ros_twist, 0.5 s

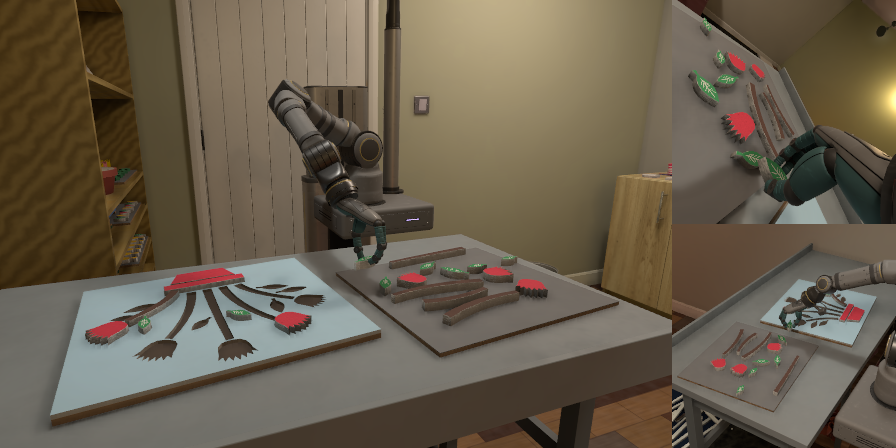R 518 -172 75, 14 -6 -99, 86 51 9, 17, tips 13 23 105, 18 52 105, 3 53 105. Base. Camera 1215 -472 329, -92 31 -24, 33 95 -2

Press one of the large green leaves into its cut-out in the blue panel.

twist: {linear: {x: -0.058, y: -0.197, z: -0.033}, angular: {x: 0.00, y: 0.00, z: -0.55}}
gripper: {position: 0.003}
thumb: {thumb_x: 0.000, thumb_y: 0.000, thumb_z: 0.000}
index: {index_x: 0.000, index_y: 0.000, index_z: 0.000}
middle: {middle_x: 0.000, middle_y: 0.000, middle_z: 0.000}
cmd_vel: {linear: {x: 0.000, y: 0.000}, angular: {z: 0.000}}
